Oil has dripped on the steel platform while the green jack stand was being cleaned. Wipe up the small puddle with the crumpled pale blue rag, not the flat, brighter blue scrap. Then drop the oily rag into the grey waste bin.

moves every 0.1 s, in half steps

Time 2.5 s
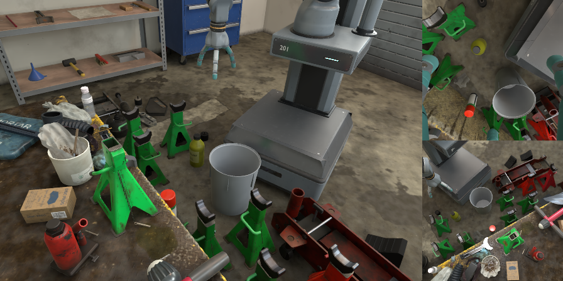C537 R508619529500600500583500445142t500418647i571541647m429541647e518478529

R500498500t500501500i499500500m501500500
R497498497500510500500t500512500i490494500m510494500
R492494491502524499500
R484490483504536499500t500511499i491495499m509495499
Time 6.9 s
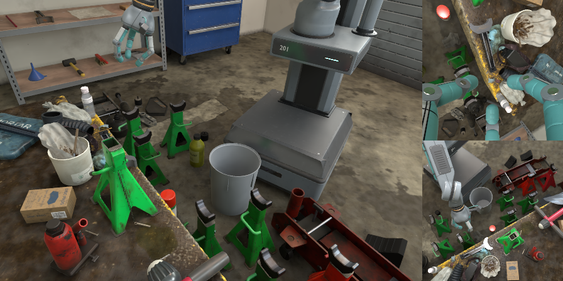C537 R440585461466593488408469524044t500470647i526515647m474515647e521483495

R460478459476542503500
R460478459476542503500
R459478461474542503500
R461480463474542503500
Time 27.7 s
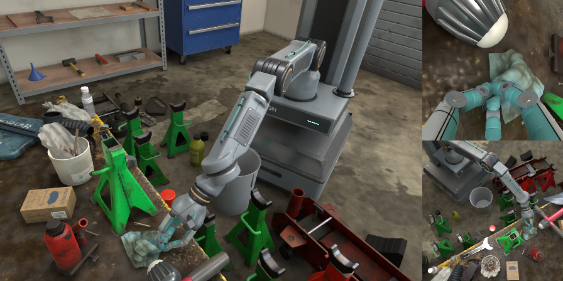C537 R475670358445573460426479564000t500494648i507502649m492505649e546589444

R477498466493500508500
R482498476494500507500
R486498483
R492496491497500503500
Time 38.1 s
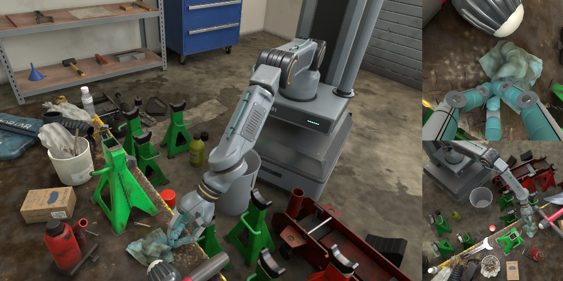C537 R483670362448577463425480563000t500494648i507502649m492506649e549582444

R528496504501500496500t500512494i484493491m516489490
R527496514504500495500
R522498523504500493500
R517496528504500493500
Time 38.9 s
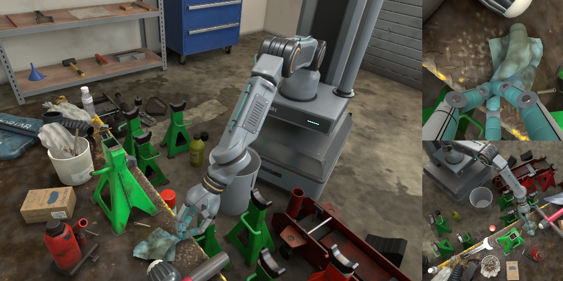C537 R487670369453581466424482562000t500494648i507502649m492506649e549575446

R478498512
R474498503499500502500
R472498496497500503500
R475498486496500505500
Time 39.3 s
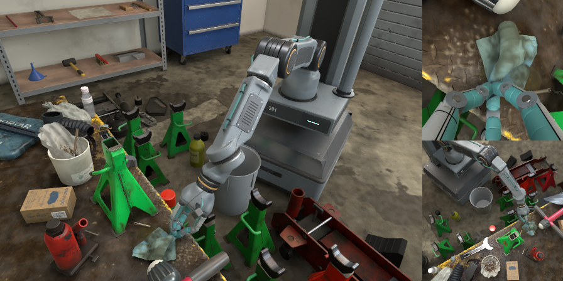C537 R483670369452581466424482562000t500494648i507502649m492506649e547576447

R479498479494500507500
R485498473494500507500
R494498469494500507500
R502498471496500505500
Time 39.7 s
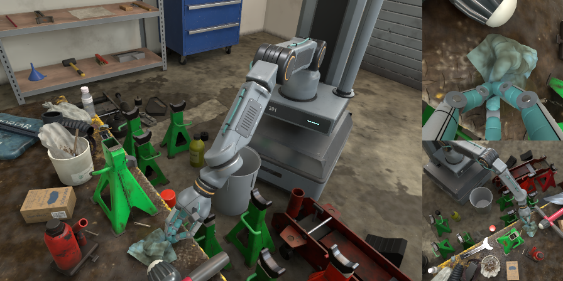C537 R480670365449578463425481563000t500494648i507502649m492506649e547580446

R512498474
R518498482
R524496488500500500500
R527496500501500498500
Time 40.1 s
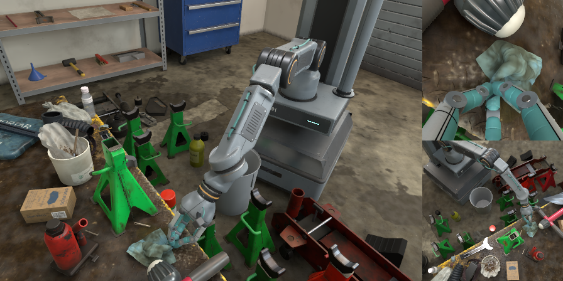C537 R483670362449578463425480563000t500494648i507502649m492506649e549582444

R529496508503500497500
R524496518504500493500
R520496525504500493500
R512496529504500493500
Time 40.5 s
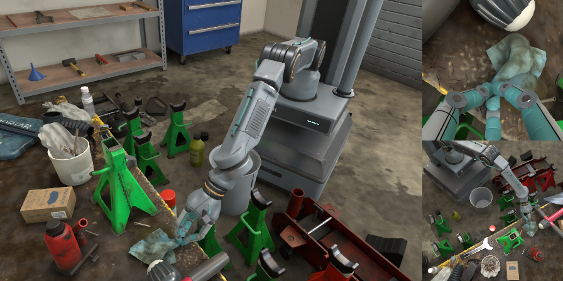C537 R487670365451580465424482563000t500494648i507502649m492506649e550578444

R505498533504500493500
R495498530
R486498525
R480498517
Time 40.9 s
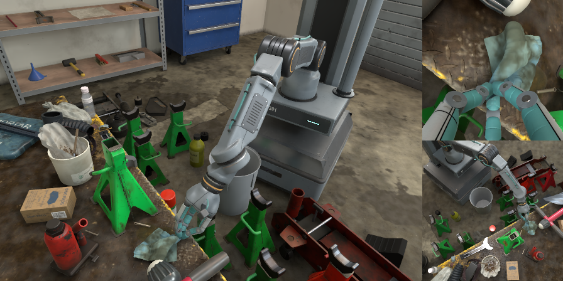C537 R487670369453582466424482562000t500494648i507502649m492506649e549574446

R474498509499500502500
R473498500499500504500
R471498492496500505500
R476498482496500507500
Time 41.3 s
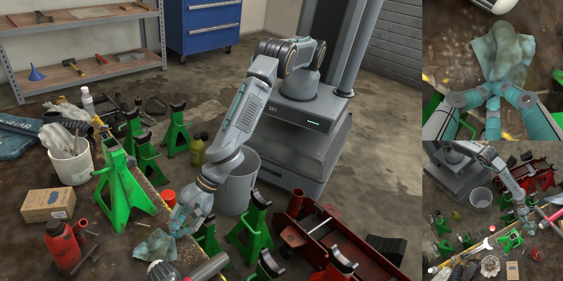C537 R482670369452580465424482563000t500494648i507502649m492506649e547576447

R482498476494500507500
R492498471496500507500
R498498470496500505500
R508498471496500505500
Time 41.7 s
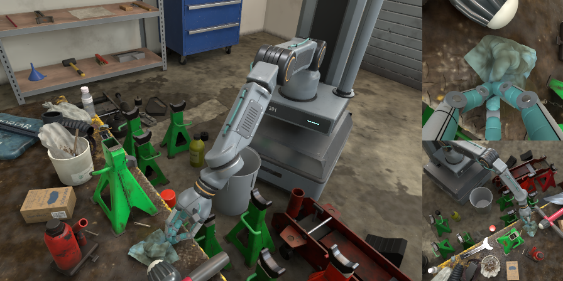C537 R481670364449578463425480563000t500494648i507502649m492506649e547581446

R513498477
R521498485500500500500
R527496493501500498500
R528496504501500496500
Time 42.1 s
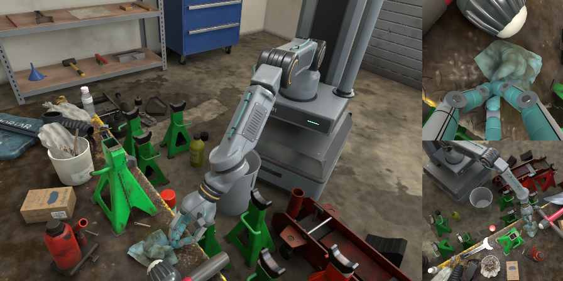C537 R484670362449578463425480563000t500494648i507502649m492506649e549582444

R527496514504500495500
R522496523504500493500
R517496528504500493500
R508496529504500493500
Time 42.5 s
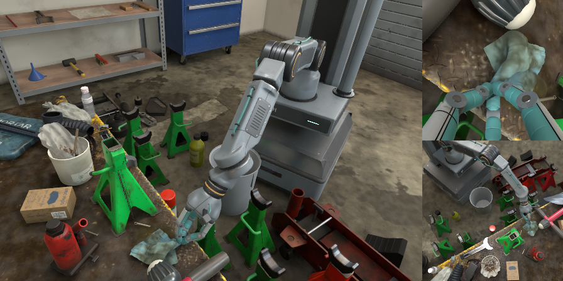C537 R488670365452580465424482563000t500494648i507502649m492506649e550577445

R499498531504500495500
R490498528503500497500
R483498522
R478498512500500500500
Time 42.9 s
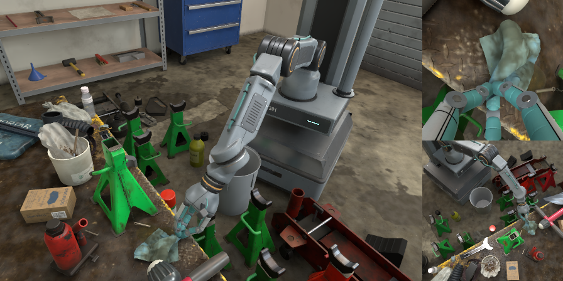C537 R486670370453582466424482562000t500494648i507502649m492506649e549574446

R474498505498500501500
R473498494497500503500
R474498488496500505500
R483498489
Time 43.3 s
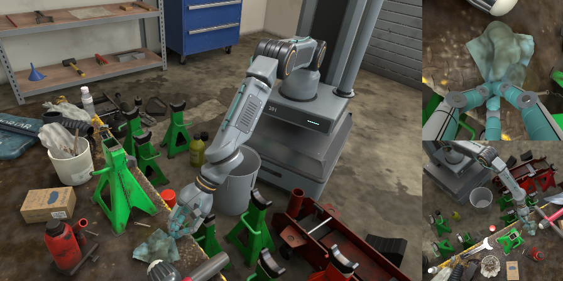C537 R482670369452580465424482563000t500494648i507502649m492506649e547577447

hold
hold
hold
hold
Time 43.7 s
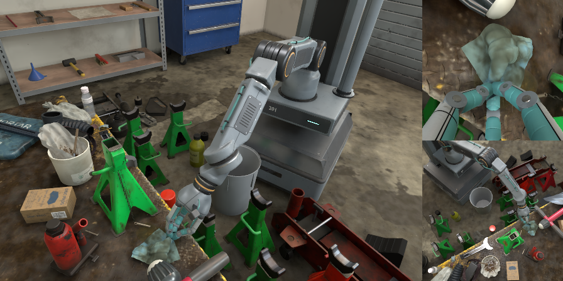C537 R481670368451580465424481563000t500494648i507502649m492506649e546578447

hold
hold
R501498498
hold
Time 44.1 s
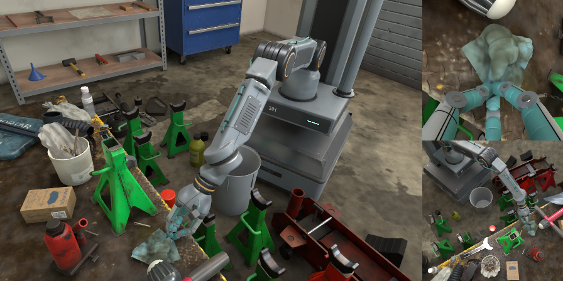C537 R481670368451580465424481563000t500494648i507502649m492506649e546578447

hold
hold
R495498494497500503500
R488498490
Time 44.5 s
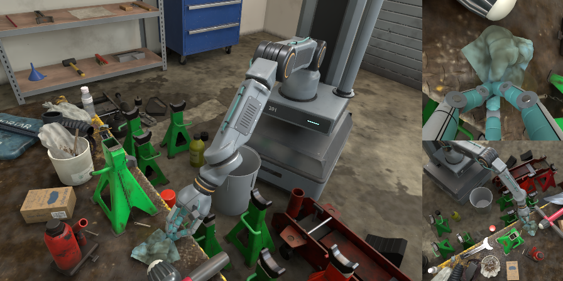C537 R481670367450579464424481563000t500494648i507502649m492506649e547578447

R479498487496500505500
R470498489496500505500
R464498496496500507500
R460498501496500507500
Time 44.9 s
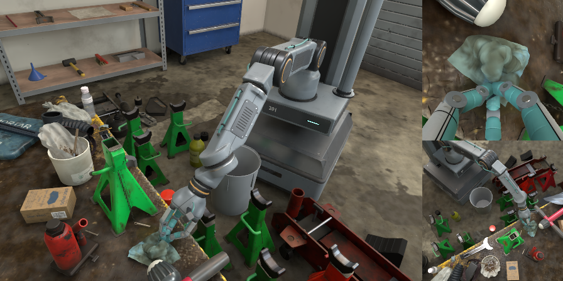C537 R476670366448577463425480563000t500494648i507502649m492506649e545582446

R458498507496500505500
R461498511
R468498518
R475496520
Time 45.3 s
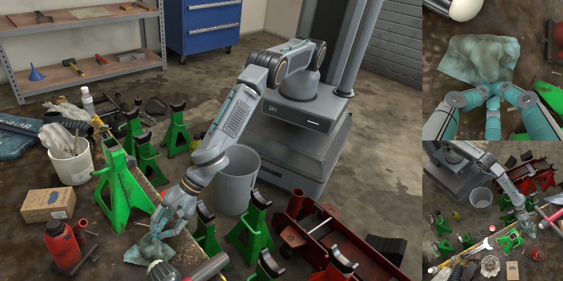C537 R470670367447576462425480563000t500494648i507502649m492506649e542584448

R486496521
R494496521501500498500
R506498516501500496500
R515498513504500495500
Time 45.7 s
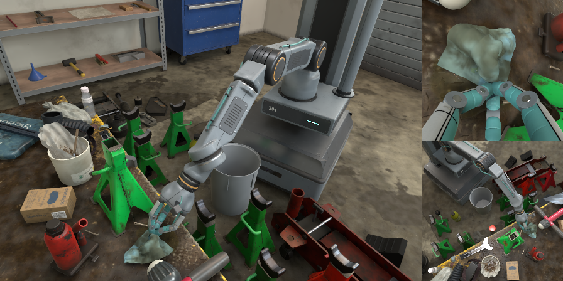C537 R469670371448576462425480563000t500494648i507502649m492506649e541582449

R519496506
R522496502
R520498495501500498500
R517498491
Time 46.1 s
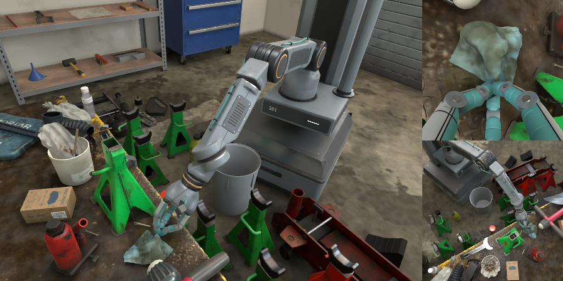C537 R472670371449578463425480563000t500494648i507502649m492506649e542580449

R513498485500500500500
R508498481499500502500
R502498480497500503500
R495498480496500505500
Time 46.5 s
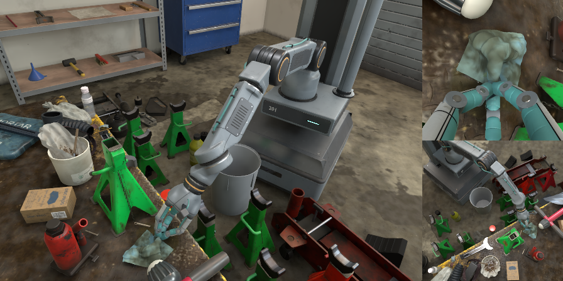C537 R473670368448577463425480563000t500494648i507502649m492506649e543582448

R490498485496500505500
R485498487496500505500
R481498494
R479498500497500503500
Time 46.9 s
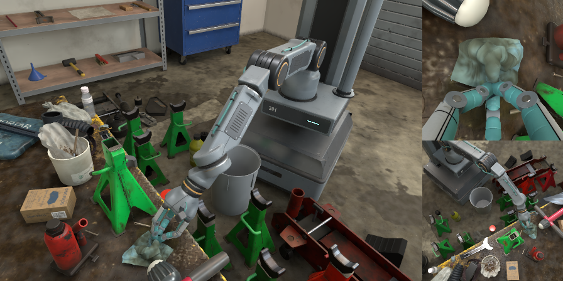C537 R471670366446575461426479563000t500494648i507502649m492506649e543585447

R479496506
R482496511
R485496514500500500500
R491496518501500498500
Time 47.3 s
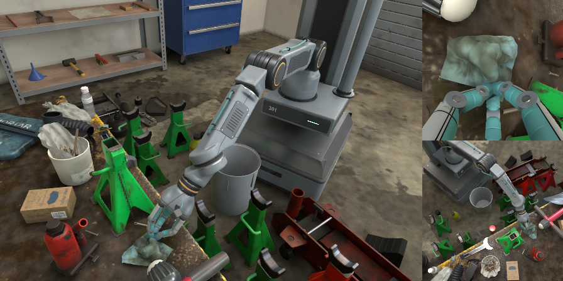C537 R468670367446575461426479563000t500494648i507502649m492506649e541585448

R498496520501500496500
R504498522504500495500
R511498518
R516498515504500495500
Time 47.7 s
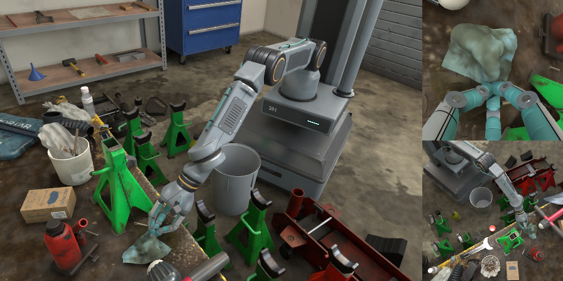C537 R469670370448576462425480563000t500494648i507502649m492506649e541583449

R521496508
R520496502
R520498495501500498500
R517498491
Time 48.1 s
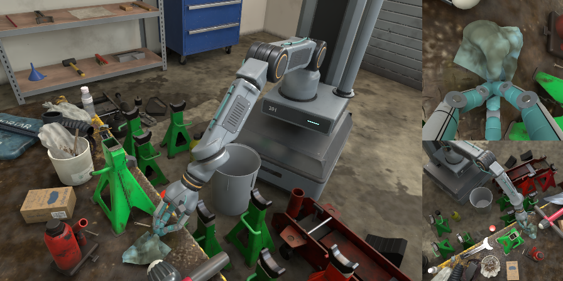C537 R472670371449577463425481563000t500494648i507502649m492506649e542580449

R514498487
R509498484499500502500
R504498480499500504500
R497498480496500505500
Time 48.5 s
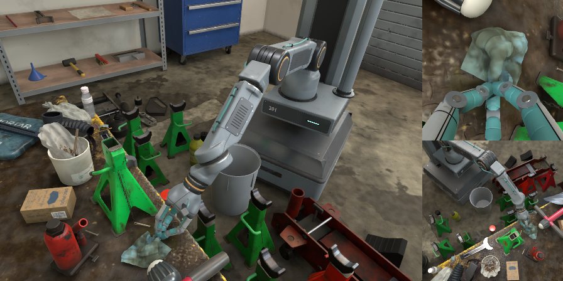C537 R473670368448577463425480563000t500494648i507502649m492506649e543581448

R491498483
R486496485497500503500
R482498491497500503500
R480498498497500503500
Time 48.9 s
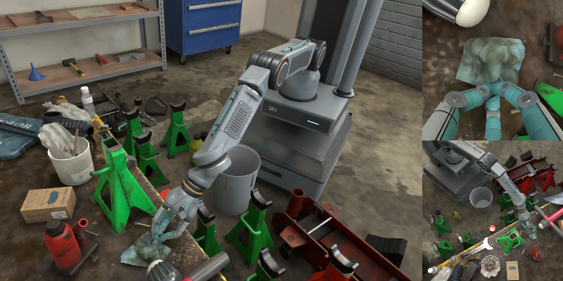C537 R471670366447575461425480563000t500494648i507502649m492506649e543585447

R480498505
R480496511
R485496514
R490496520501500498500
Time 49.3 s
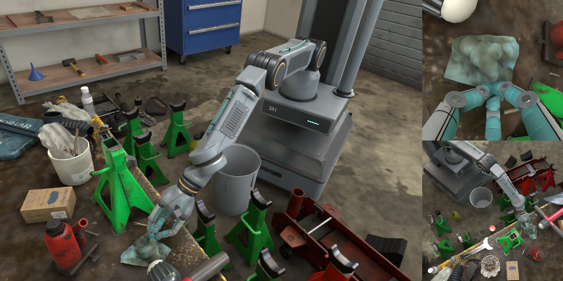C537 R468670367446575461425480564000t500494648i507502649m492506649e541586448

R496496520
R502496521503500497500
R509498519503500497500
R514498515504500495500
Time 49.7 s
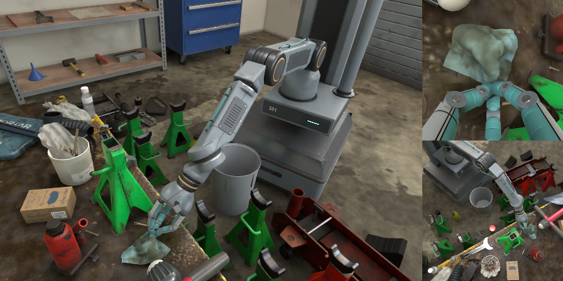C537 R468670370448576462425480563000t500494648i507502649m492506649e541583449

R518498509
R522498504503500497500
R521498498
R519496491
